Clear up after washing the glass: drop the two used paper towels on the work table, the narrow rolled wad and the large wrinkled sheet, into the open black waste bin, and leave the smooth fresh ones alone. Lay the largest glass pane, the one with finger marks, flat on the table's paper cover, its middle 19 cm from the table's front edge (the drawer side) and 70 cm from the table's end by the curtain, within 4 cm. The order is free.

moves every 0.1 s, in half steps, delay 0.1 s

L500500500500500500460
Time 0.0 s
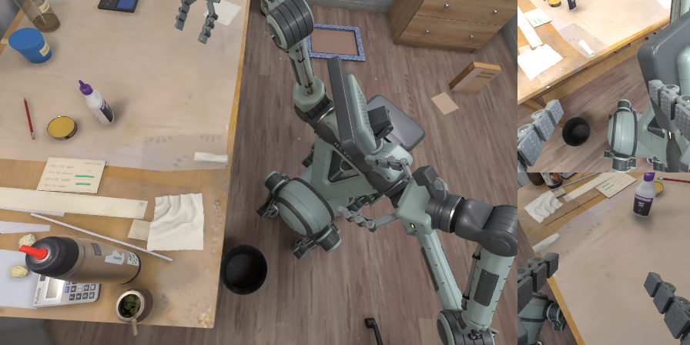C566 R459643422461567437435528571116e524600387 L560628303441563550552483583116e625657230

L489508495498498500460
L470522487496496499460
L448536485494494499500
L429546489492492498500
L418548501490492498460
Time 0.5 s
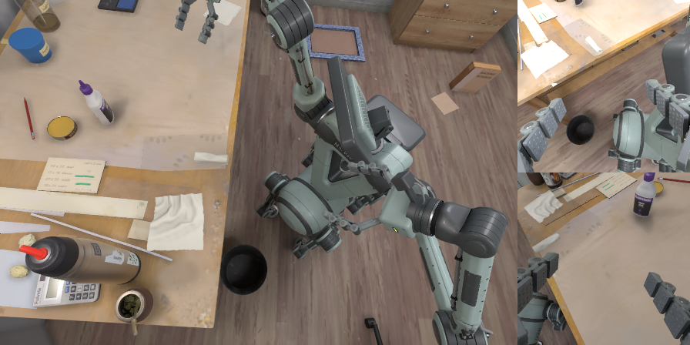C566 R459643422461567437435528571116e524600387 L551633301440565546549485586105e623659230

L415548512491494496461
L416544523489496495500
L418542534489496495500
L420538542489496495500
L422536549489496493500
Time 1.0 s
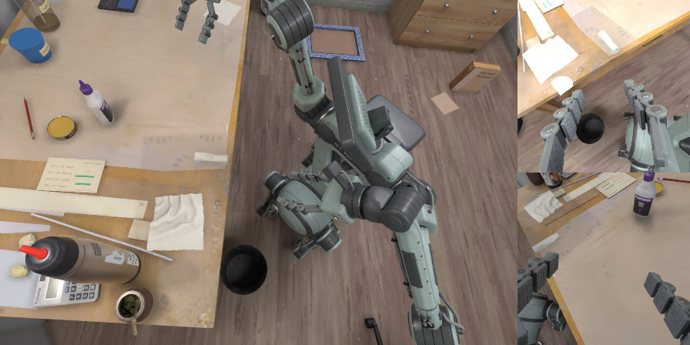C566 R459643422461567437435528571116e524600387 L529646307441572537545491589059e607657233

L425534554491498494500
L428534559491498494500
L430534561491496494500
L433532564493496496500
L436532567493498496500
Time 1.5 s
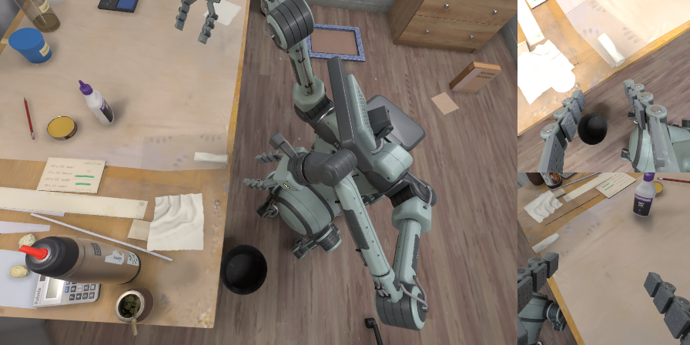C566 R459643423461567437435528571116e524600387 L508656323446579528542496591059e587651245

L439532565493496496500
L449528558495496497500
L464520545496496499500
L479510526
L493504511
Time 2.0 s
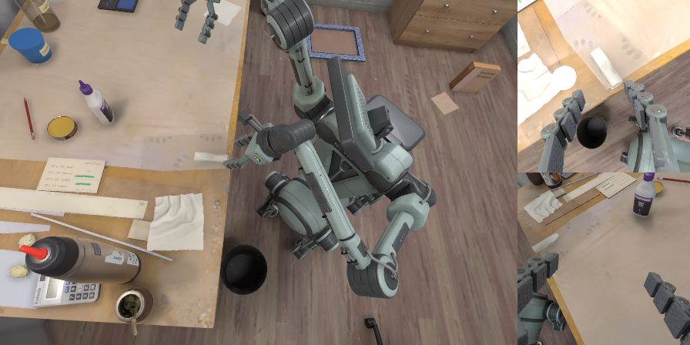C566 R459643422461567437435528571116e524600387 L495663338448583522540500592059e572646259

hold
L500500500
hold
L491512504
L477534511
L463552518
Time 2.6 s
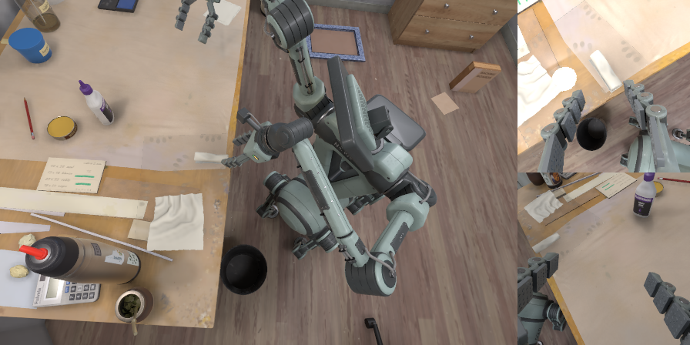C566 R459643423461567437435528571116e524600387 L494665339448582522539500592059e570648261

L456562522
L456564522
L460558519
L470548515500498500500
L479538509
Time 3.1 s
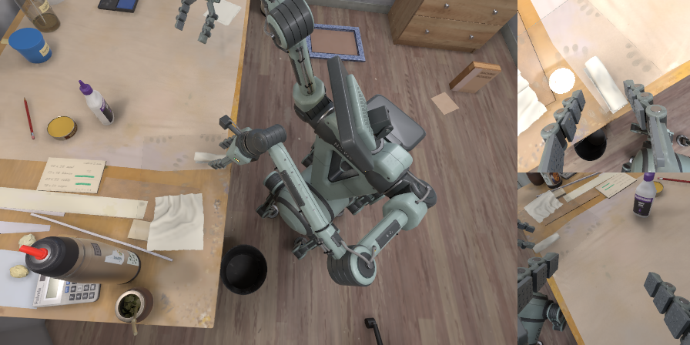C566 R459643422461567437435528571116e524600387 L482682344448583522539500592059e563655265

L485530504
L486528505501500502460
L490520506500500502460
L495512503500500500460
L498502500
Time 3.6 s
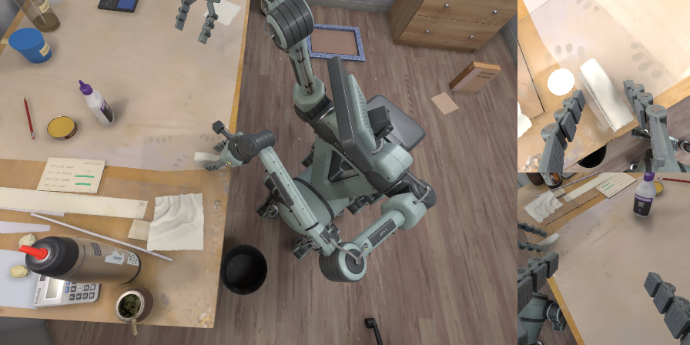C566 R459643422461567437435528571116e524600387 L479689346447582522539500592059e561658266

L500500498
L502500500500500500460
L500502502500500500460
L500500500
hold
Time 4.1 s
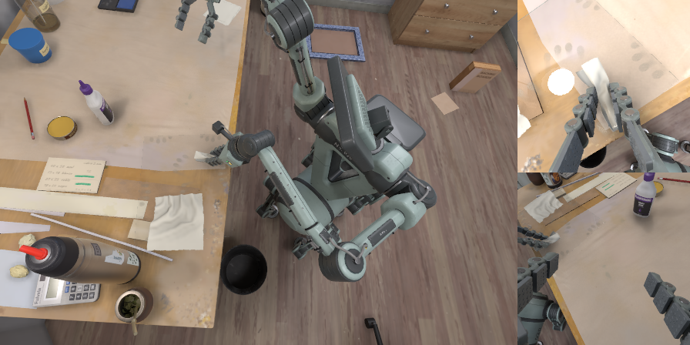C566 R459643423461567437435528571116e524600387 L478689346447582522539500592019e561658266

hold
hold
hold
hold
hold
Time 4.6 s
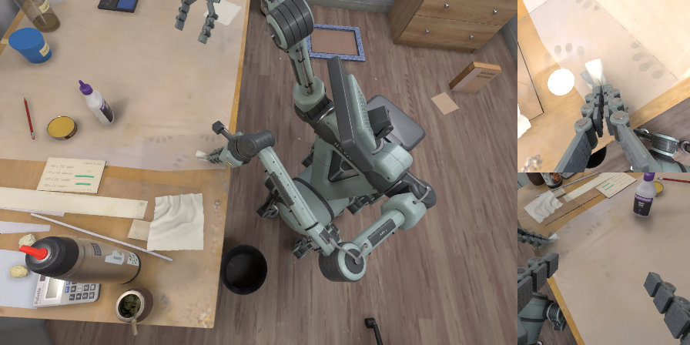C566 R459643423461567437435528571116e524600387 L479689346447582522539500592002e561658266

hold
L500486500
L502462499
L513438497
L525422492
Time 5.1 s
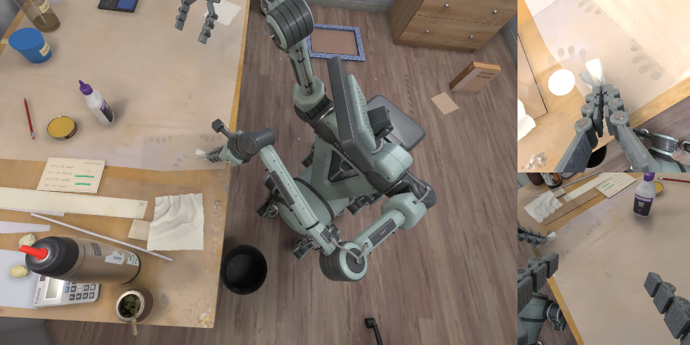C566 R459643422461567437435528571116e524600387 L479685346447582522539500592002e561656267

L528424486
L526440488
L516464494
L507486498
hold
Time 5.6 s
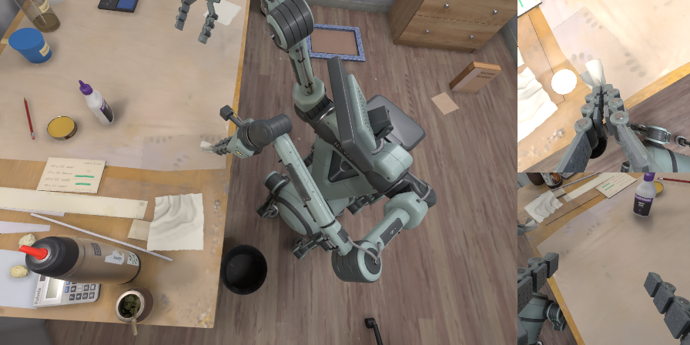C566 R459643423461567437435528571116e524600387 L485668343447582522539500592002e565648266

hold
L502500499
L519496482500502498500
L538490462
L559488444499502498500
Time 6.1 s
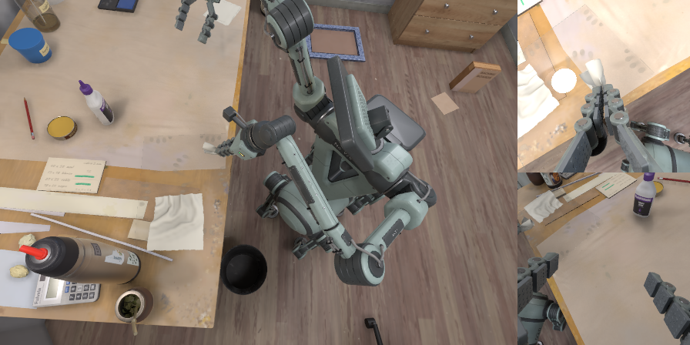C566 R459644423461567437435529571116e524600387 L489667339448582523539500592002e569648262

L574494434
L579504431499500496500
L577514428499496496500
L573528429499494496500
L568542430499494496500
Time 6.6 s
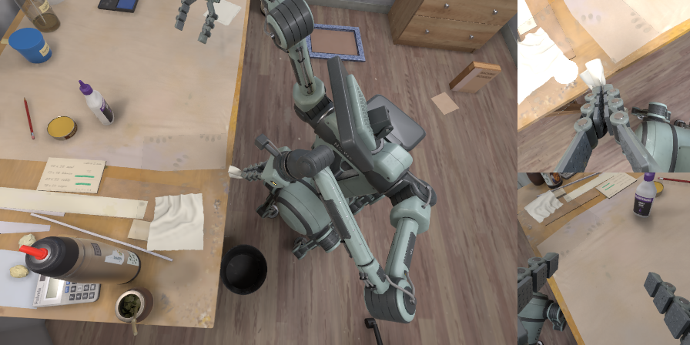C566 R459643423461567437435529571116e524600387 L510669320448583521537500593002e586653244

L559556434499492496500
L552570437499492498500
L541580440500490498500
L532586444500490498500
L524590450500490500500
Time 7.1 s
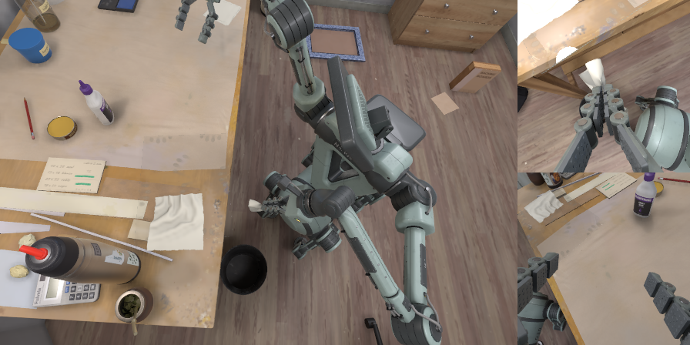C566 R459643422461567437435529571116e524600387 L523688303448584517530500595002e605668232

L519594455500490500500
L512596458500492500500
L506598458500492500500e548550489
L503600462500490500500
L500600465500490502500
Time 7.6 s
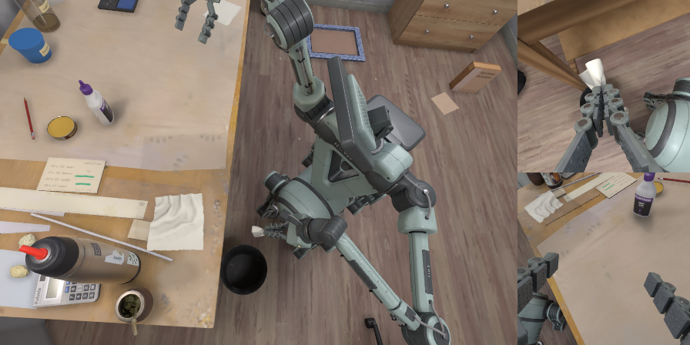C566 R459643422461567437435529571116e524600387 L525712292446583513523500597002e618680228

L497600468500492502500
L495600470500492500500
L493602471500492500500
L492602473500492502500e519544507
L492602473500492502500e514542510
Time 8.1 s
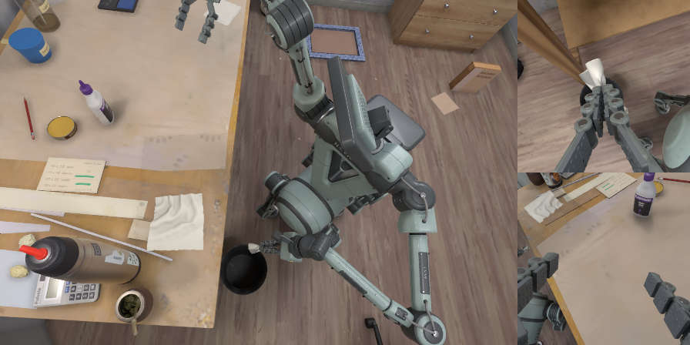C566 R459644422461567437435528571116e524600387 L524744283444583509514500599002e627698229

L490602475500494500500e510544511
L487602478500494500500e503544511
L486602480500494502500
L486604480500494502500
L486604482500494500500
